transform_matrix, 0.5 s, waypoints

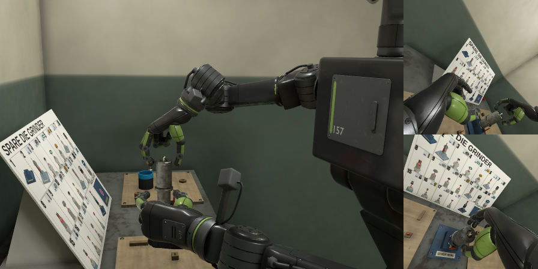R 435 -266 158, -1 0 -100, 91 -42 -1, 50, tips 15 15 124, 24 79 125, 6 79 125, -10 40 66, -21 40 59. L 498 -25 163, -18 -98 0, -98 18 0, 25, tips 15 -19 124, 15 -74 125, 7 -43 74, -10 -40 66, -21 -39 59. Base. Camera 651 617 415, -33 -92 -20, -94 33 2
right matrix: 0.416 0.909 -0.005 0.435 0.909 -0.416 0.002 -0.266 -0.001 -0.006 -1.000 0.158; gripper: 0.050; thumb: 0.015 0.015 0.124; index: 0.024 0.079 0.125; middle: 0.006 0.079 0.125; ring: -0.010 0.040 0.066; little: -0.021 0.040 0.059
left matrix: 0.001 -0.983 -0.184 0.498 0.002 0.184 -0.983 -0.025 1.000 0.001 0.003 0.163; gripper: 0.025; thumb: 0.015 -0.019 0.124; index: 0.015 -0.074 0.125; middle: 0.007 -0.043 0.074; ring: -0.010 -0.040 0.066; little: -0.021 -0.039 0.059
base: 0.000 0.000 0.000

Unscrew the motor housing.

right matrix: 0.414 0.910 -0.009 0.435 0.910 -0.414 0.000 -0.265 -0.004 -0.008 -1.000 0.157; gripper: 0.031; thumb: 0.015 0.023 0.124; index: 0.024 0.069 0.125; middle: 0.006 0.069 0.125; ring: -0.009 0.040 0.066; little: -0.021 0.040 0.060
left matrix: 0.003 -0.984 -0.181 0.499 0.002 0.181 -0.984 -0.026 1.000 0.002 0.002 0.162; gripper: 0.024; index: 0.015 -0.075 0.126
base: -0.001 -0.001 0.000
